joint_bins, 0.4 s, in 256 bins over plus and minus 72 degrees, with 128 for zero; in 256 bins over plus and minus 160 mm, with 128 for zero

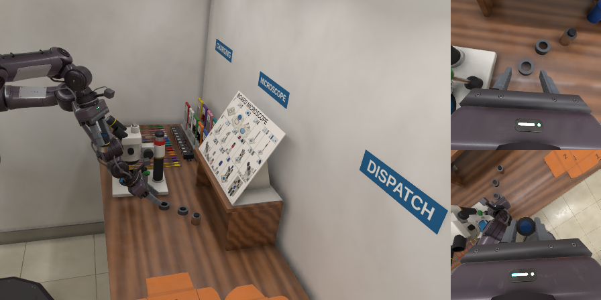R joints 156 18 -123 104 -77 37 12, 482 -123 364, 32 -18 -93, -50 -87 -1, 36. L joints 96 -1 -122 69 -48 -26 -19, 678 -31 53, 71 0 -71, 0 -100 0, 60. Torso joints 654. Base. Camera 438 -1307 942, 33 83 -45, 94 -31 11

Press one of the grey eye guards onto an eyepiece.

128 128 128 128 128 128 128 45 123 124 126 117 133 131 123 139 128 128 128 128
